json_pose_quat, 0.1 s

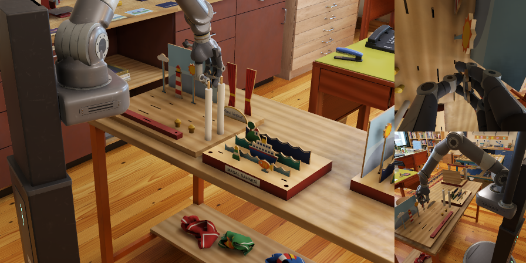R 646 290 145, 22 6 -97, 94 27 22, 0, tips 0 -7 173, 30 -2 173, 0 15 179, -30 -2 173. Base. Camera -412 -1423 917, 45 77 -44, 86 -50 0
{"arm": {"position": [0.646, 0.290, 0.145], "rotation": [0.068, 0.597, 0.794, 0.090], "gripper": 0.000, "thumb": [0.000, -0.007, 0.173], "index": [0.030, -0.002, 0.173], "middle": [0.000, 0.015, 0.179], "ring": [-0.030, -0.002, 0.173]}, "base": [0.000, 0.000, 0.000]}

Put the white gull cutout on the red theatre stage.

{"arm": {"position": [0.647, 0.270, 0.161], "rotation": [0.068, 0.597, 0.794, 0.091], "thumb": [0.000, 0.005, 0.167], "index": [0.030, -0.004, 0.173], "middle": [0.000, -0.009, 0.169], "ring": [-0.030, -0.003, 0.173]}}
